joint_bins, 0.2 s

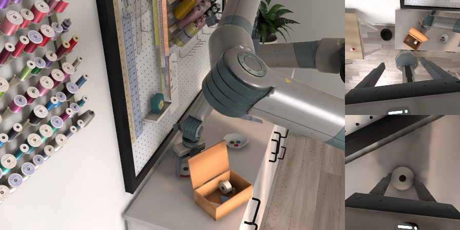R joints 80 26 -121 84 -110 58 115, 655 -219 18, 14 -15 -98, -71 -71 0, 77. L joints 118 22 -80 111 122 -98 94, 441 39 561, 0 0 -100, 0 -100 0, 128. Torso joints 824. Camera 408 967 1059, 20 -82 -53, -98 -21 -5

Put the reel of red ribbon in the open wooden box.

132 131 129 135 129 132 129 148 128 128 128 128 128 128 128 255 128
